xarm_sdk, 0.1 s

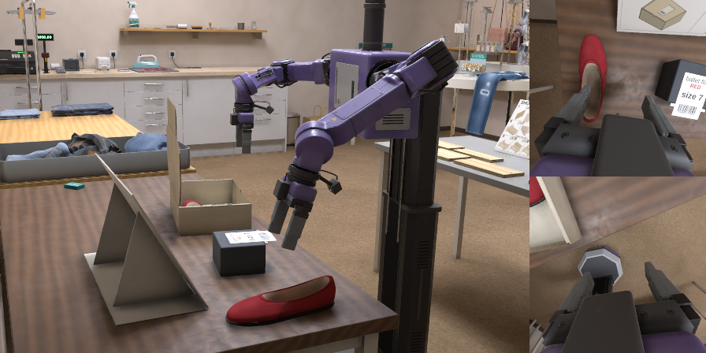R 399 -252 973, 1 -3 -100, -1 -100 3, 94. L 481 586 944, 31 1 -95, 4 -100 1, 94. Base. Camera 810 1801 1379, -22 -95 -24, -97 23 2
right.set_servo_cartesian([399.5, -251.5, 973.2, 178.4, -0.5, -0.3])
right.set_gripper_position(847)
left.set_servo_cartesian([481.2, 586.4, 943.7, 179.7, -18.3, 2.4])
left.set_gripper_position(850)
base.move(0.0, 0.0, 0.0)

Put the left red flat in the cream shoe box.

right.set_servo_cartesian([399.4, -250.9, 973.2, 178.3, -0.5, -0.3])
left.set_servo_cartesian([476.1, 644.3, 916.9, 179.9, -18.2, 11.0])
